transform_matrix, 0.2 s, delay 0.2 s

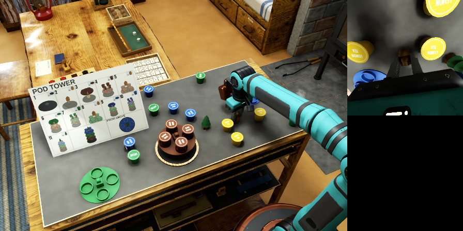R 541 -43 48, 0 0 -100, 0 100 0, 27. Camera -93 673 1097, 57 -35 -75, -55 -84 -2
matrix: -1.000 0.005 -0.001 0.541 0.005 1.000 0.001 -0.043 0.001 0.001 -1.000 0.048; gripper: 0.027

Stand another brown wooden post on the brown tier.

matrix: -1.000 0.005 0.000 0.541 0.005 1.000 0.001 -0.042 0.000 0.001 -1.000 0.066; gripper: 0.017
